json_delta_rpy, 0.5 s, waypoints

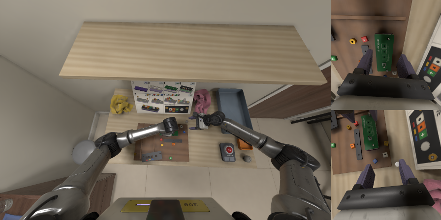R 403 -180 99, 2 67 -75, 100 -3 0, 62. L 361 -5 80, 4 14 -99, 98 -19 1, 62. Base. Head 0 69. Camera 216 0 832, 36 0 -93, 0 -100 0

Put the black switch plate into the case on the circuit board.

{"right": {"position": {"x": -14.0, "y": 18.2, "z": -1.7}, "rotation": {"roll": -0.8, "pitch": 0.0, "yaw": 0.7}, "grip": 0.74}, "left": {"position": {"x": 10.4, "y": 24.3, "z": 3.4}, "rotation": {"roll": -6.5, "pitch": -3.1, "yaw": -30.8}}, "base": {"forward": 0.0, "left": -0.3, "turn_left": 0.0}, "head": {"pan": -0.1, "tilt": 0.0}}
